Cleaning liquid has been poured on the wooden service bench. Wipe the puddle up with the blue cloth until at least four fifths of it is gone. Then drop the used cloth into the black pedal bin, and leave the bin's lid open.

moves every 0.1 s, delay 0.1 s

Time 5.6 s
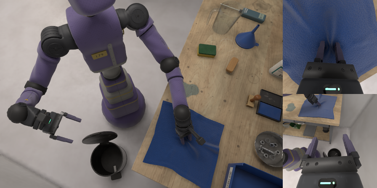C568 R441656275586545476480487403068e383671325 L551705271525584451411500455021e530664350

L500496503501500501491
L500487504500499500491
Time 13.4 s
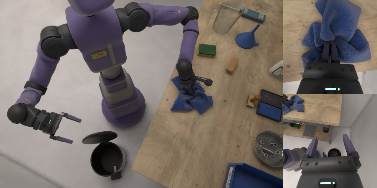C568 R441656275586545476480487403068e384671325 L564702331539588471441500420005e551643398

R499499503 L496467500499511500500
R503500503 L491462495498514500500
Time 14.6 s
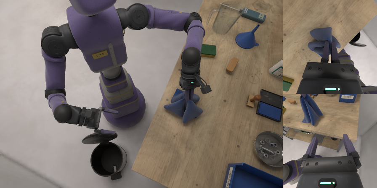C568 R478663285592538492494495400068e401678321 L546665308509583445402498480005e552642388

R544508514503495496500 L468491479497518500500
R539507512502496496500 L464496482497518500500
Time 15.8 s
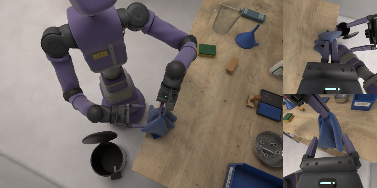C568 R502668292595531502502500400068e420681322 L519662292480579441405500531005e547650366

L499499501500501500500
R497498501
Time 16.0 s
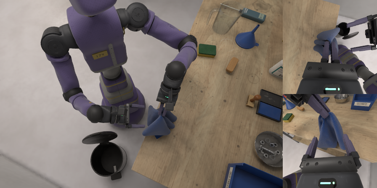C568 R502668291595531502502500400068e420681322 L519662292480579442405500532005e547650366

hold
hold
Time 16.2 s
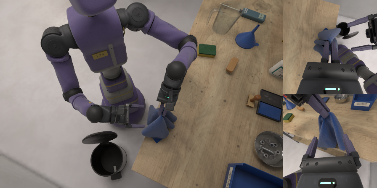C568 R502667291595531502502500400068e420681322 L519662292480579442405500532005e547650366

hold
hold
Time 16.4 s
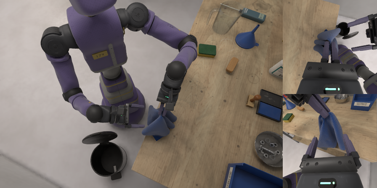C568 R502667291595531502502500400068e420681322 L519662292480579442405500532005e547650366

hold
hold
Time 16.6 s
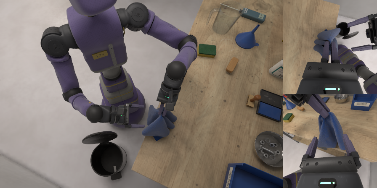C568 R502667291595531502502500400068e420681322 L519662292480579442405500532005e547650366

hold
R498499501
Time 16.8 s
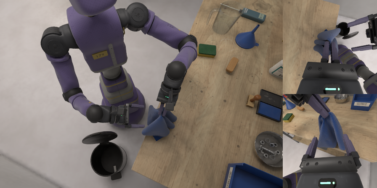C568 R502667291595531502502500400068e420681322 L519662292480579442405500532005e547650366

hold
hold
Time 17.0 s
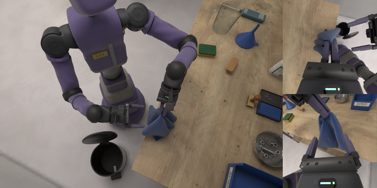C568 R502667291595531502502500400068e420681322 L519662292480579442405500532005e547650366

R502501501
R506502501 L498499501
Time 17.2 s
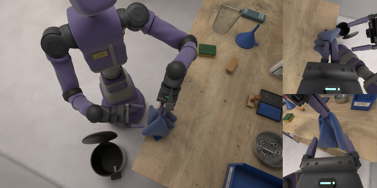C568 R502667291595531502502500400068e420681322 L519662292480579442405500532005e547650366

R512503502
R517505502
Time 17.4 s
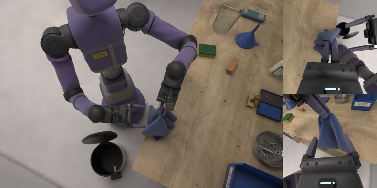C568 R504668291595531502502500400068e421681322 L519662292480579442405500532005e547650366

R521506502
R523507501
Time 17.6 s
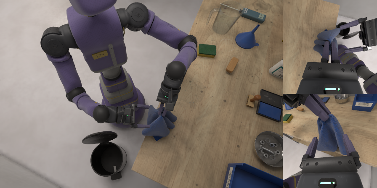C568 R509670292595531502502500400068e423681322 L519662292480579442405500532005e547650366

R523508501
R523507501
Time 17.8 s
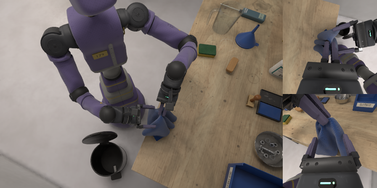C568 R514671292595531502502500400068e427681322 L519662292480579442405500532005e547650366

R521506502
R519506502
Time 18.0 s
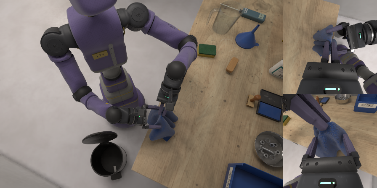C568 R520673292595531502503500400068e431680322 L519662292480579442405500532005e547650366

R513504501
R507502501
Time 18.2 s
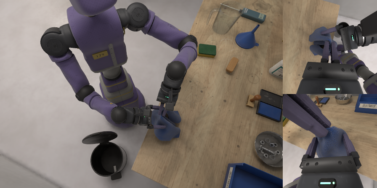C568 R524675292595531502502500400068e435679322 L519662292480579442405500532005e547650366

R502500501
hold
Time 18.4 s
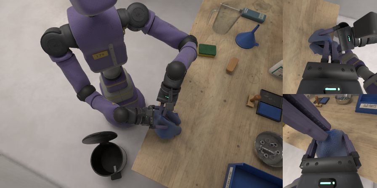C568 R525675292595531502502500400068e436678322 L519662292480579442405500532005e547650366

hold
R499499501500500500490
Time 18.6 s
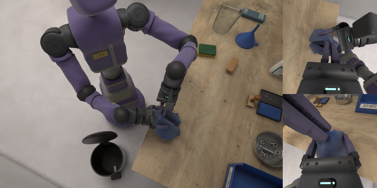C568 R525675292595531502502500400068e436678322 L519662292480579442405500532005e547650366

R499499501500500500490
R498499501500500500490
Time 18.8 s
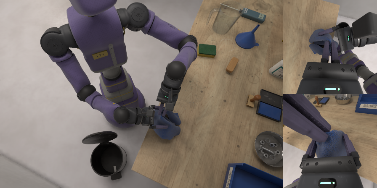C568 R526675292595531502502500400068e436678322 L519662292480579442405500532005e547650366

R498499501500500500490
R498499501500500500490
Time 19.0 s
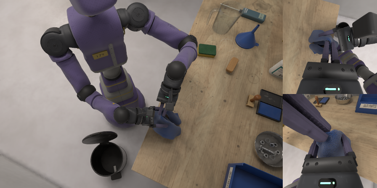C568 R525675292595531502502500400054e436678322 L519662292480579442405500532005e547650366

R499499501500500500490
R499499501500500500490
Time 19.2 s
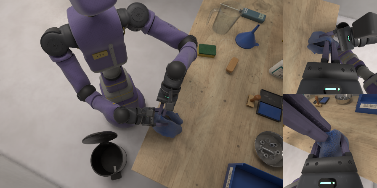C568 R525675292595531502502500400044e436678322 L519662292480579442405500532005e547650366

R498499501499500500490
R498499501499500499490
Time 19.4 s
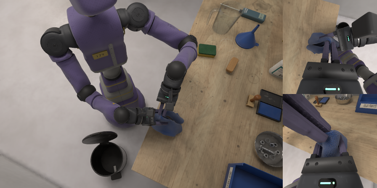C568 R526675292595531502502500400035e437678322 L519662292480579442405500532005e547650366

R498499501500500499490
R498499501500500500490
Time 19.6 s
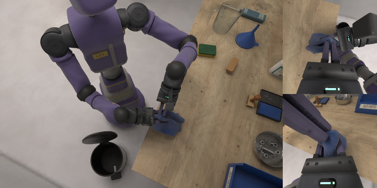C568 R525675292595531502502500400026e436678322 L519662292480579442405500532005e547650366

R498499501500500500490
R499499501500500500490
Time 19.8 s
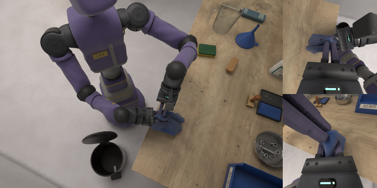C568 R525675292595531502502500400020e436678322 L519662292480579442405500532005e547650366

R499499501500500500490
R498499501500500500491
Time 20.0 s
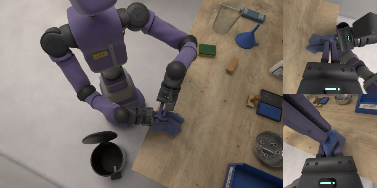C568 R526675292595531502502500400018e436678322 L519662292480579442405500532005e547650366

R498499502500500500491
R498499502500499500491
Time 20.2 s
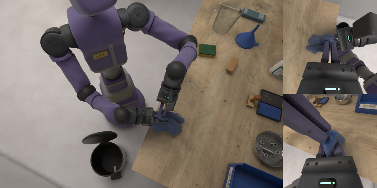C568 R525675292595531502502500400017e436678322 L519662292480579442405500532005e547650366

hold
hold
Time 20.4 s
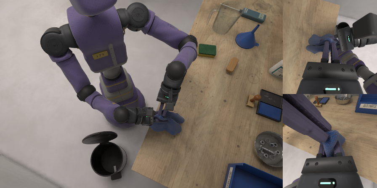C568 R525675292595531502502500400017e436678322 L519662292480579442405500532005e547650366

R499499501500500500500
hold
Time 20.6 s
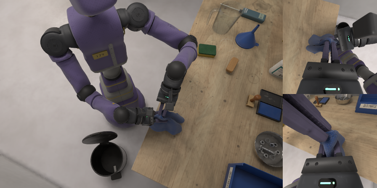C568 R525675292595531502502500400017e436678322 L519662292480579442405500532005e547650366

hold
L498499501500500500532
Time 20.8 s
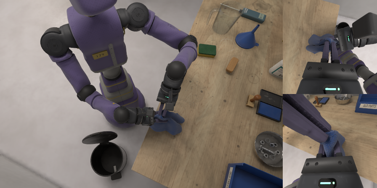C568 R526675292595531502502500400017e436678322 L519662292480579442405500532005e547650366

R498499501
hold
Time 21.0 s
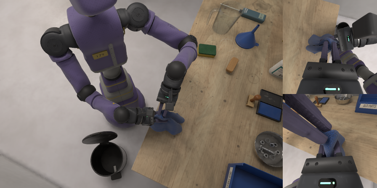C568 R526675292595531502502500400017e436678322 L519662292480579442405500532017e547650366

hold
hold
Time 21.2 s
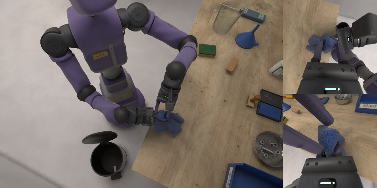C568 R525675292595531502502500400017e436678322 L518662292480579442405500532037e547650366

hold
hold
